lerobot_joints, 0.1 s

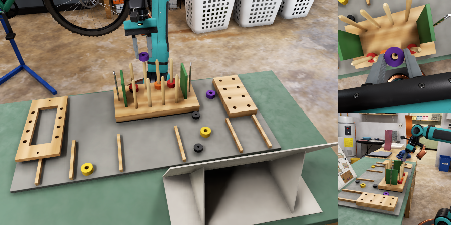R joints 10 -31 116 8 72 161, 420 -34 198, 40 6 -92, 14 -99 0, 35. Camera 1290 29 749, -72 2 -70, 4 100 -1
{"j1.pos": 9.8, "j2.pos": -31.2, "j3.pos": 116.4, "j4.pos": 7.5, "j5.pos": 72.1, "j6.pos": 161.3, "grip.pos": 32}

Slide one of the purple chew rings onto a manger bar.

{"j1.pos": 9.8, "j2.pos": -31.2, "j3.pos": 117.3, "j4.pos": 7.6, "j5.pos": 71.4, "j6.pos": 161.2, "grip.pos": 23}
